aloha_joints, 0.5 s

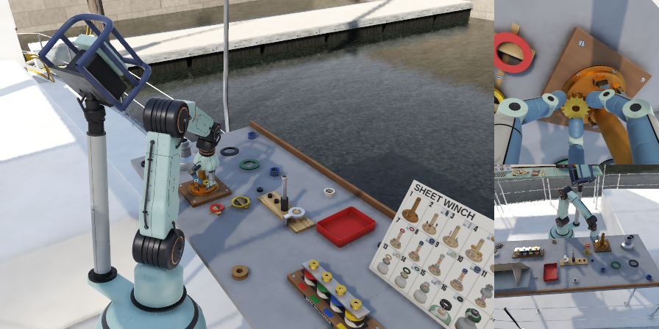R joints -22 0 115 9 44 -52, 372 198 79, 9 23 -97, 37 89 25, 27, tips 0 -22 146, 17 11 146, -20 11 146. Torso joints 140. Base. Camera -633 -838 941, 67 56 -49, 61 -79 -5
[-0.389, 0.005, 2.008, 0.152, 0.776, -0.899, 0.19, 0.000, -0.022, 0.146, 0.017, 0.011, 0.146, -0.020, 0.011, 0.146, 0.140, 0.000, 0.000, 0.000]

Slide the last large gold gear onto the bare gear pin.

[-0.408, 0.019, 1.990, 0.145, 0.767, -0.887, 0.09, 0.000, -0.010, 0.142, 0.006, 0.003, 0.140, -0.004, 0.002, 0.138, 0.140, 0.000, 0.000, 0.000]
